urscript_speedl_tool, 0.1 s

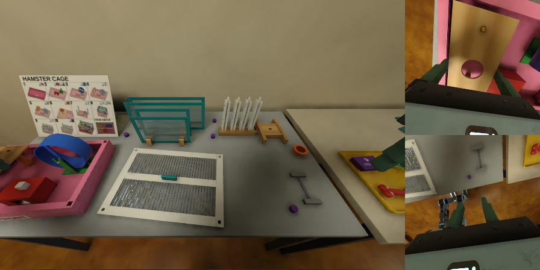R 329 195 127, 0 100 1, 100 0 0, 40. L -748 410 250, 0 100 0, 100 0 8, 103. Base. Head 0 45. Camera 1277, 0 71 71, 100 0 0

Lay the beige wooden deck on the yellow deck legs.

speedl(in_tool([0.069, 0.041, 0.061, 0.00, 0.00, 0.00]), a=5) # right
rq_move(70) # right
speedl(in_tool([0.000, 0.000, 0.000, 0.00, 0.00, 0.00]), a=5) # left
rq_move(0) # left
set_base([0.000, 0.000, 0.00])
set_head([0.00, 0.00])
